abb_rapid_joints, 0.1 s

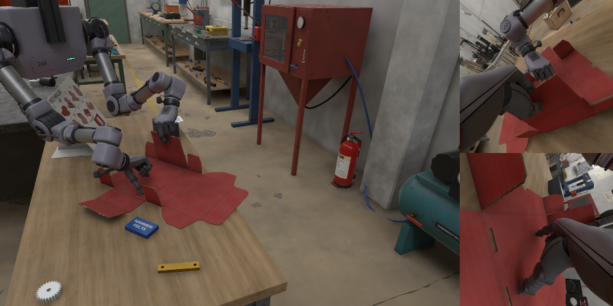R joints 28 -10 72 40 -94 -123, 557 -42 797, 40 31 -86, -53 85 5, 73, tips 16 -12 122, 26 107 124, 5 43 74, -11 40 66, -27 38 59. L joints 23 -9 101 33 -103 -67, 536 104 910, 17 -7 -98, -17 98 -10, 0, tips 14 -39 124, 21 -50 125, 5 -53 126, -12 -43 56, -28 -40 51. Torso joints 456. Base. Camera 1364 -749 1447, -47 76 -45, 85 53 1
T_ROB_R: MoveAbsJ [27.6,-9.9,71.6,40.0,-93.8,-122.6], vmax, fine, tool0;
T_ROB_R: g_MoveTo 72.8;
T_ROB_R: Set_thumb [15.6,-12.3,121.9];
T_ROB_R: Set_index [26.1,107.5,123.5];
T_ROB_R: Set_middle [5.0,43.4,74.3];
T_ROB_R: Set_ring [-11.3,40.0,65.8];
T_ROB_R: Set_little [-27.1,37.7,59.5];
T_ROB_L: MoveAbsJ [23.4,-8.5,101.0,32.5,-103.2,-66.6], vmax, fine, tool0;
T_ROB_L: g_MoveTo 0.0;
T_ROB_L: Set_thumb [13.9,-38.5,123.5];
T_ROB_L: Set_index [20.6,-49.8,125.2];
T_ROB_L: Set_middle [5.0,-52.7,125.7];
T_ROB_L: Set_ring [-11.8,-42.6,55.6];
T_ROB_L: Set_little [-27.7,-40.0,50.9];
Set_torso [455.9];
Set_base [0.0,0.0,0.0];

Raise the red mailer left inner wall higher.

T_ROB_R: MoveAbsJ [27.0,-10.0,70.1,39.7,-92.6,-123.5], vmax, fine, tool0;
T_ROB_R: g_MoveTo 57.2;
T_ROB_R: Set_thumb [22.6,-8.3,123.0];
T_ROB_R: Set_index [26.1,107.5,122.5];
T_ROB_R: Set_middle [5.0,42.7,74.0];
T_ROB_R: Set_ring [-11.2,40.0,65.1];
T_ROB_R: Set_little [-26.9,37.7,58.7];
T_ROB_L: MoveAbsJ [22.8,-4.8,102.3,38.3,-102.4,-64.9], vmax, fine, tool0;
T_ROB_L: Set_thumb [14.9,-41.5,122.5];
T_ROB_L: Set_index [20.6,-48.8,124.2];
T_ROB_L: Set_middle [5.0,-50.7,124.7];
T_ROB_L: Set_ring [-11.6,-42.2,55.9];
T_ROB_L: Set_little [-27.5,-40.1,50.8];
